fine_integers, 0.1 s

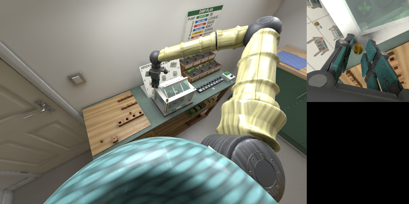R 682 -314 1061, 0 0 -100, -75 66 0, 26. Base. Head -25 53. Camera 118 -33 1666, 54 -25 -80, -42 -91 0
68224,-31401,106105,-12963,28552,21,2554,0,0,0,-4358,9259

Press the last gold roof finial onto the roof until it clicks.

67961,-30680,108659,-12960,28553,20,2554,2,0,-2,-4333,9253
